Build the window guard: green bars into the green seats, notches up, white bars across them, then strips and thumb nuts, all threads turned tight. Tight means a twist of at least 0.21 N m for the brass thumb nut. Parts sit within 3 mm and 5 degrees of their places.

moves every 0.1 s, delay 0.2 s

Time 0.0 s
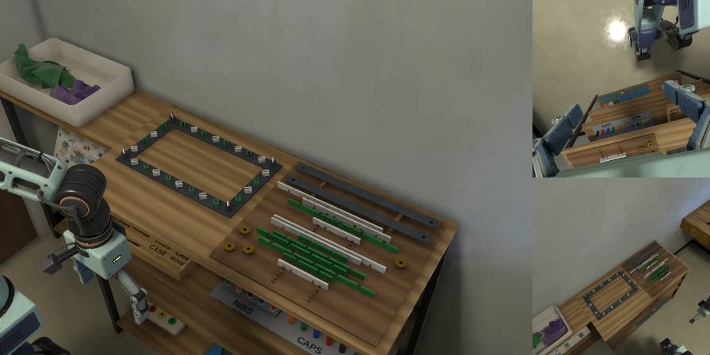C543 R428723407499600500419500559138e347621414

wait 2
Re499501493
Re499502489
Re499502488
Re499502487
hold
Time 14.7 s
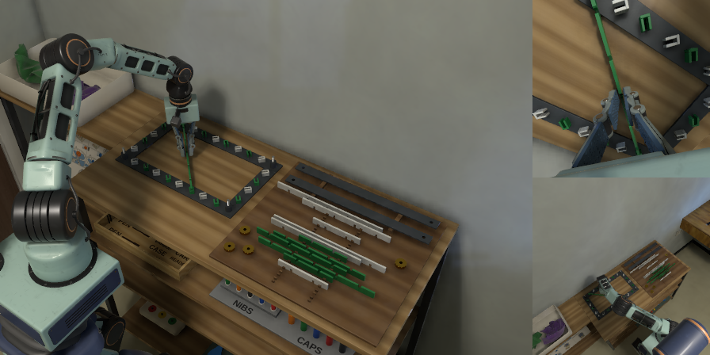C543 R440779585499600500402499482012e390665529

R501483498
R503474496
R512477486499498500500
R523486475499495500500
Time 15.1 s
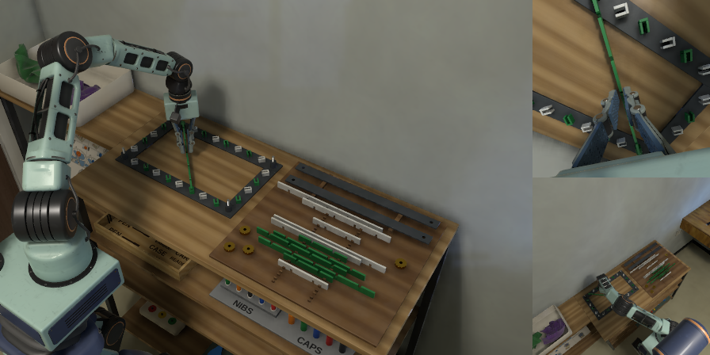C543 R441772584499600500402499482012e389661526

R532494467500493500500e514486489
R535498462500493500500e517488489
R537500459500493500500e521489488
R539500459500492500500e523490488
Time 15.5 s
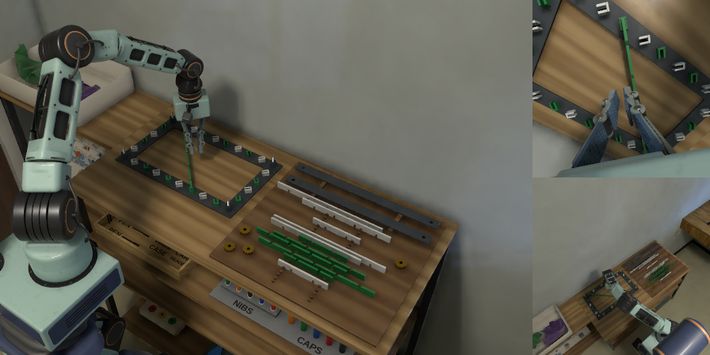C543 R453768570499600500404499473012e395654521

R537500461500492500500
R538500460499492499500
R536500460499493499500
R536500460500493500500
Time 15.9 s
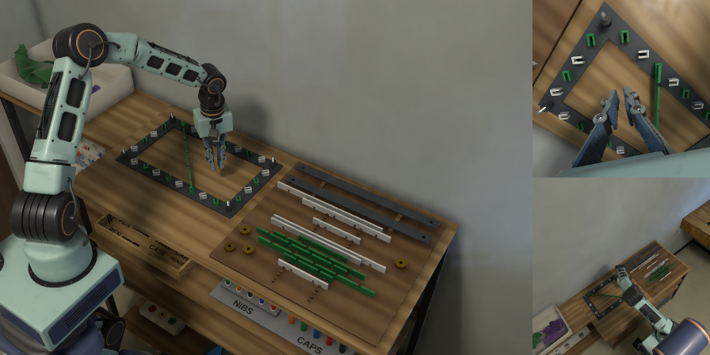C543 R469768552499600500408499462012e406650516

R538500459500492500500e525498489
R537500460500492500500e523500490
R536500460499493499500
R537500459499493499500
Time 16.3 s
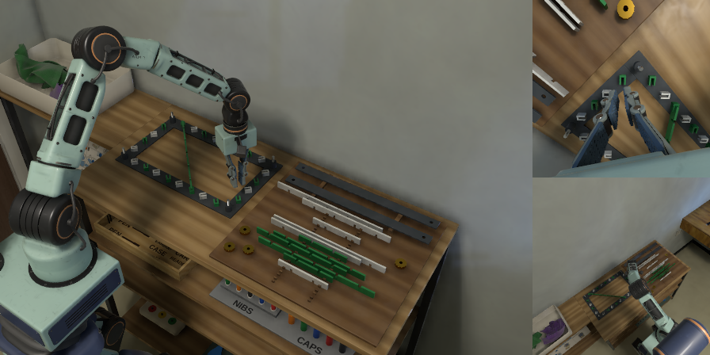C543 R485768535499600500413499451012e417649510

R537500460500492500500
R537500460500492500500
R537500460500493499500e526506487
R537500460500493499500e526508487
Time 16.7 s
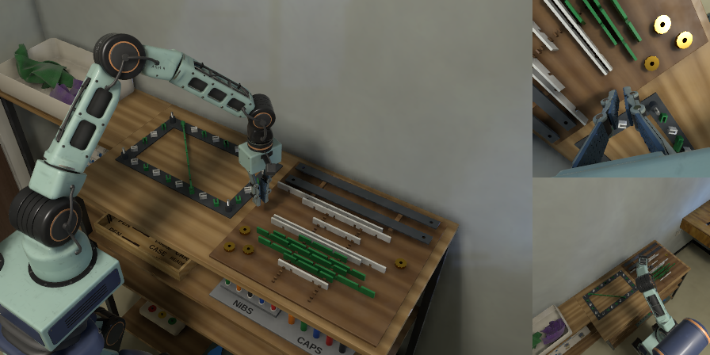C543 R501768517498600500419499441012e430650503

R537500460500492500500e527509484
R537500459500492500500
R537500460500493499500
R536500460499493499500
